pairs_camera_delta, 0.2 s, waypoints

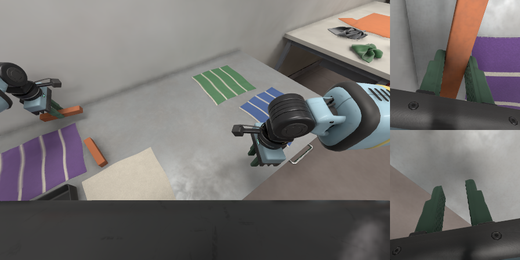R 193 93 449, 0 58 81, 0 -81 58, 27. L -589 -76 592, -8 43 90, 36 85 -38, 25. Base. Head 0 55. Camera 1310, 0 -57 -82

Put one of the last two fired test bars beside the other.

R: position x=+0 y=+0 z=+0 | L: position x=+21 y=+6 z=-11 rotation rx=-1.3 ry=+3.0 rz=+5.1 grip=-25 | base forward=+0 left=+0 turn_left=+0.0 | head pan=+0.1 tilt=+0.0
